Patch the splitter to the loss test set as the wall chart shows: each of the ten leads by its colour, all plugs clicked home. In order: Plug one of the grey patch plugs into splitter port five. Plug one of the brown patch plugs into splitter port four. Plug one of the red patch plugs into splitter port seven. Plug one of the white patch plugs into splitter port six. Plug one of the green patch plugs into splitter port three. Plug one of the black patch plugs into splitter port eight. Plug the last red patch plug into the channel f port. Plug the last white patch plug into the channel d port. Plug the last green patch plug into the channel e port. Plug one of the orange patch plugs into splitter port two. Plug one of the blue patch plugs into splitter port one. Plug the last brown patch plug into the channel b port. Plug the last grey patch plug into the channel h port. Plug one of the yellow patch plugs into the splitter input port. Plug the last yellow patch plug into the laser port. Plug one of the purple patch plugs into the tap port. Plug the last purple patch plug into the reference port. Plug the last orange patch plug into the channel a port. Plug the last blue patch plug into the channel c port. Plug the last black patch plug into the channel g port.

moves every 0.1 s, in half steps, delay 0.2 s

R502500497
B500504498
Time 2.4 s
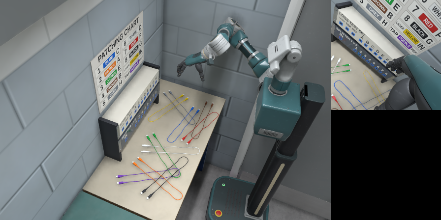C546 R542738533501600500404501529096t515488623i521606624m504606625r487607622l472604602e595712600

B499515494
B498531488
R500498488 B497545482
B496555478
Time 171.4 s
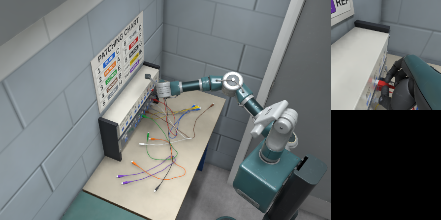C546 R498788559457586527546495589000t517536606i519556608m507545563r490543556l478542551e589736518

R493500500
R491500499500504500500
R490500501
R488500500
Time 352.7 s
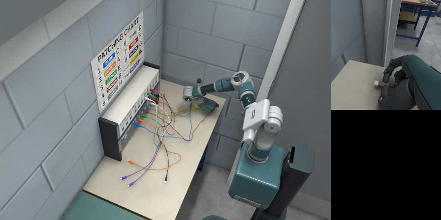C546 R586834579529585544589494454000t517536606i520556608m507545563r490542556l478542551e613755544

R458450454497458517500
R455454451495456516500t501507497r500501500
R453454450493456515500
R448454447494456513500t502508497i502492496
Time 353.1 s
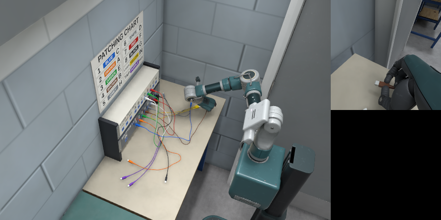C546 R578825571508588547598503478000t517535606i519556608m507545563r490543556l478542551e620752544

R445452444494456510500t502509496i502491495
R440450438496454507500t501506497i501494496e493480500
R434448435498454503500t501508496i501492495e474472501
R432450431502456501500t501507497i501493496
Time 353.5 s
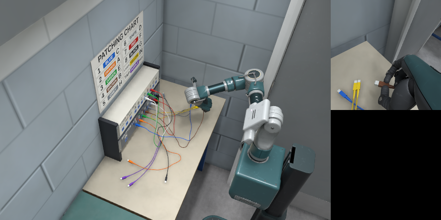C546 R565815560486590541599511510000t518536606i519556608m507545563r490543556l478542551e624751543

R430450430503456499500t501506497i501494496
R429450431503456499500
R429450431505458499500
R429452431505458499500
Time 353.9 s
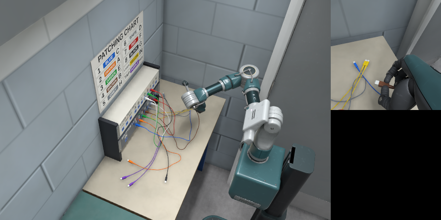C546 R548803544471589534588511546000t518535606i519556608m507545563r490543556l478542551e613743543

R428452430505458499500e438460486
R424452436505460499500e437456481
R417456440507462500500e435458477
R411462451509464501500e432448466
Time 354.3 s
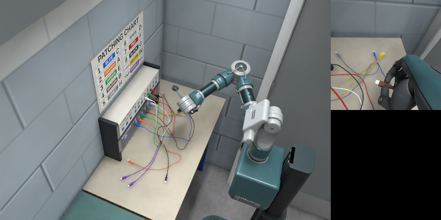C546 R534795531464589528573508568000t518535606i519556608m507545563r490543556l478542551e602737541

R403466463512468500500e431452463
R400470472513474498500t501507497i501493496e428466461
R395476481514478499500t501509496i502491495
R397484492514480499500t501510495i502490494
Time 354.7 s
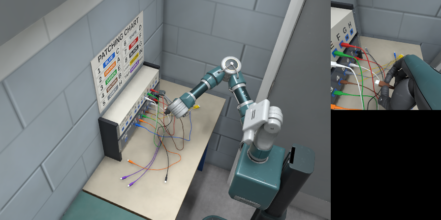C546 R511786522458587525552501586000t518535606i519556608m507545563r490543556l478542551e582725532

R407496502513484501500t501512494i502489493
R429508513509490501500t502513493i503488492
R455518520t502514492i503486491
R480516518502498501500
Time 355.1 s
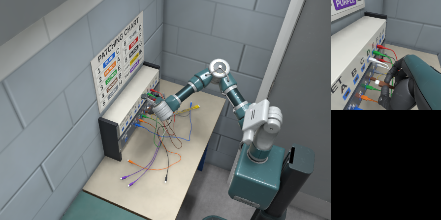C546 R492785522455585527542493590000t518535606i518556608m507545563r490543556l478542551e572724526

R495508509t501512494i502488493
Rt501508496i502492495
Rt500506497i499494496
Rt501506497i497494496
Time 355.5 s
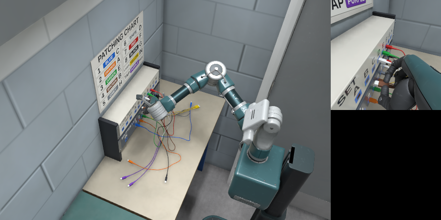C546 R488788525455585528541492591000t518536606i523555608m507545563r490543556l478542551e568726525

hold
hold
R497502501493506503500
R491504504487512502500
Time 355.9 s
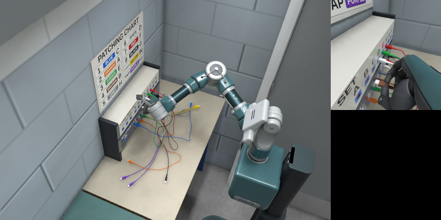C546 R488788525455585528541492591000t518535606i519556608m507545563r490543556l478542551e568726525

R485504505487510502500
R486504503493506500500
R493502500497504501500
hold
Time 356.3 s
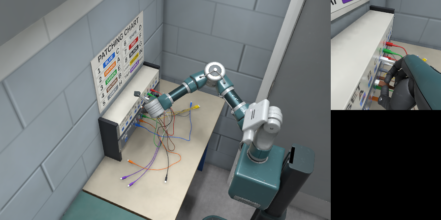C546 R485789526455586524546499589000t518535606i519556608m507545563r490543556l478542551e567727525

R501496498
hold
hold
hold
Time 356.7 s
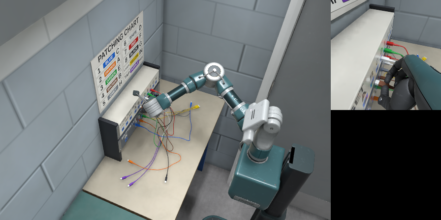C546 R485789526456586524548500588000t518535606i519556608m507545563r490543556l478542551e567728525

hold
R499498495
hold
R496498495
R495498497
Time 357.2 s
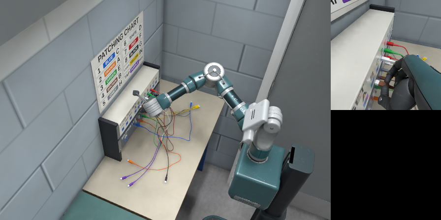C546 R484789526456586524548500588000t518535606i519556608m507545563r490543556l478542551e566728524

hold
R497500498
R496498500
R496498500
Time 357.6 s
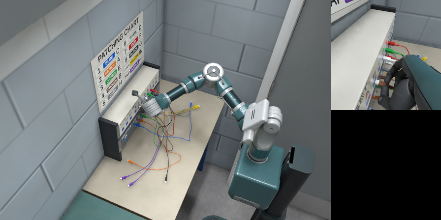C546 R483789526456586524548500588000t518535606i519556608m507545563r490543556l478542551e565728524

Rt501508497
R498500499t501509496i501492496
Rt502510495i502491495
Rt502512494i502489494
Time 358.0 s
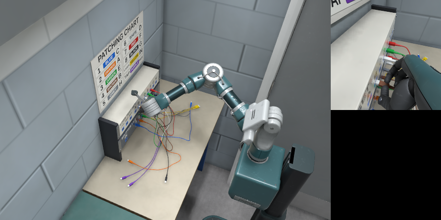C546 R483789526456586524548500588000t518535606i519556608m507545563r490543556l478542551e565728524

Rt502513493i503488493
Rt502514492i503487492
R500496500
hold
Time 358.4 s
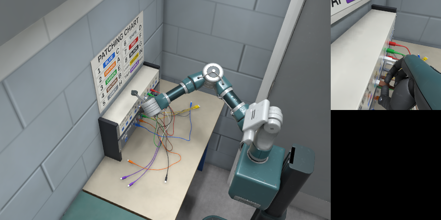C546 R483789526456586524548500588000t518536606i518556608m507545563r490543556l478542551e565728524

R500496500
hold
hold
hold
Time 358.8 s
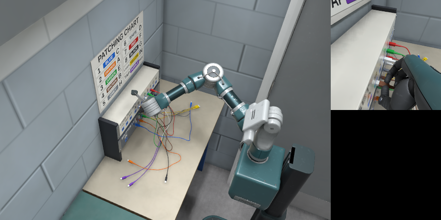C546 R483788526456586524547500588000t518536606i518556608m507545563r490543556l478542551e565728524

R497496501t503520487i504482487
R497496501500502500500t504521486i505480486
R496496500500504500500t504522486
R494498499500504500500i505479485
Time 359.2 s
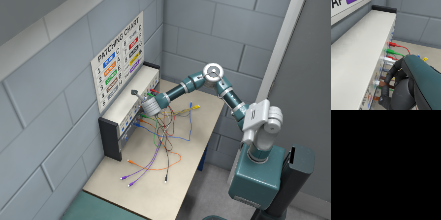C546 R483788527456586524548500588000t517536606i518556608m507545563r490543556l478542551e565728523

R493498500
R491498499500504500500
R491498499
R491498499
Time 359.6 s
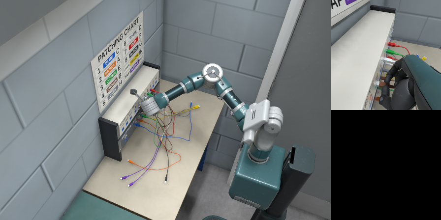C546 R482788527457587525550500587000t517536606i518557609m507545563r490543556l478542551e564728523

R490498501
R490498501
R490498501
R491500499
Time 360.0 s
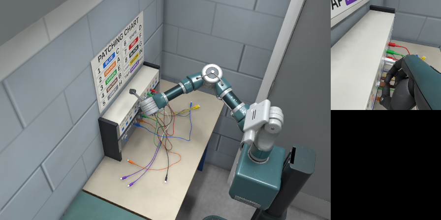C546 R482788527457587525551500586000t516537606i518557609m507545563r490543556l478542551e563728522

R494498499
hold
hold
hold
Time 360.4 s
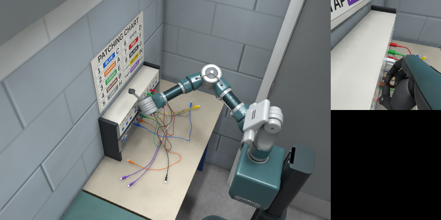C546 R481788527457587525551500586000t516537606i518557609m507545563r490543556l478542551e563728522

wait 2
R497498498
R499498497
R501498498
R502498497
R502498497
hold
R502498497
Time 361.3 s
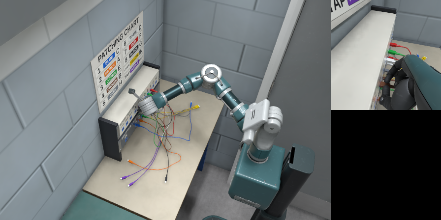C546 R481788527457587525551500586000t516537606i518557609m507545563r490543556l478542551e563728522

Rt506517489i504482487r500500499
Rt505513492i503486490m500501498l500500499
Rt505510495i502489493m500501499
R501498498503500499500t502505498i501494497
R501498498508500495500t499500500i500500501m500499501r500500501l500500501
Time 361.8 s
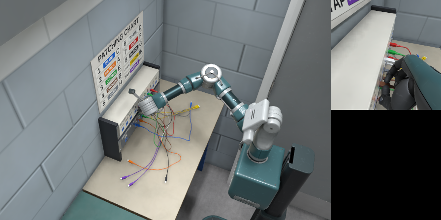C546 R481788527457587525551500586000t518536606i519557609m507545562r490543555l478542550e563728522

R499498497511500493500t499499500i500501500
R500498496511500493500t499498500i500502500
R500498496510500495500t500498500i500502500
R502498497508502495500t500497500i500503500
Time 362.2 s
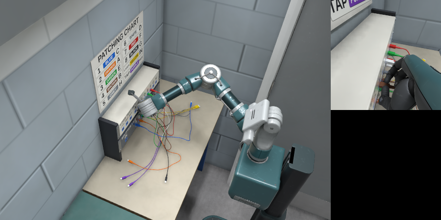C546 R481788527459586529551495586001t517535606i518557610m507545562r490543556l477542551e562728521

R507490492i500504499m500500502r500500501l501499501
R517474487m500499506r500500503l500500502
R537466481m500500507r500497506l501499504
R561472476497500501500t501500500m500500506r500499503l501498506
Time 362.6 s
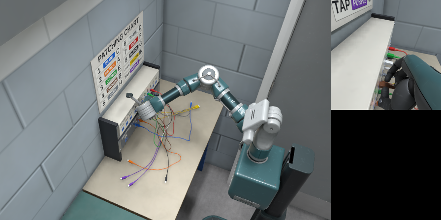C546 R482786527462586534551488585006t517532606i518562609m507545564r490543557l478542552e561726519

R582490477492502502500i500500499m500500506r500497504e554482530
R594508480489504503500r500498503l500499502
R601524484489506503500l500500502
R600532490488510500500r500500502
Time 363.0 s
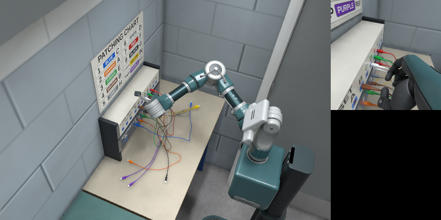C546 R493782523462587532551491585006t517532606i518563608m507544571r490541561l478540557e568723523

R596538500488514500500m500500501
R593546509491518499500r500501501l501499501
R591552520492522498500r500501501
R586554528494526499500r500501501
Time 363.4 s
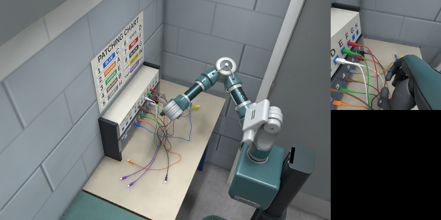C546 R514788521462588527557499582006t517532606i518562608m507544574r490539565l478540559e581726532

R580558534495528497500e550534526
R576560537495530497500e549536523
R571562538495532497500e547534519
R567568540495532497500
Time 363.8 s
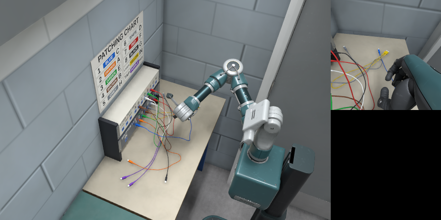C546 R535801528469590530572502569006t517532606i518562608m507544574r490540566l479539560e595735539

R559572542496534495500
R550576544498536496500
R540576543498536496500
R533572539498532496500
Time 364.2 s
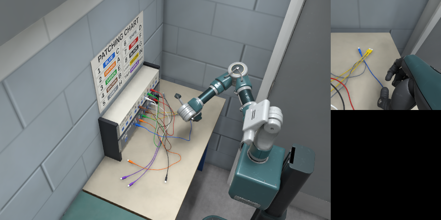C546 R548816538479592533587502549006t517532606i518562608m507544574r490540566l479539560e602743542

R525560532498526496500
R519542523499520497500
R511524513501512498500
R504510505500506500500
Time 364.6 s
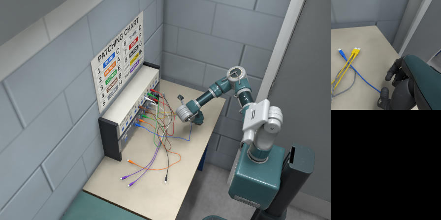C546 R555831546489593535596500529006t517532606i518562608m507544574r490540566l479539560e602749543

hold
hold
R495504509504506498500
R490514524507512497500
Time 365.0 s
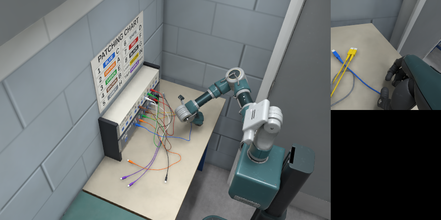C546 R556833548491593536597500524006t517532606i518562608m507544574r490540566l479539560e602749543

R486520531508516495500
R489522530508518495500
R492524521507512497500
R496526511504506498500e471510494
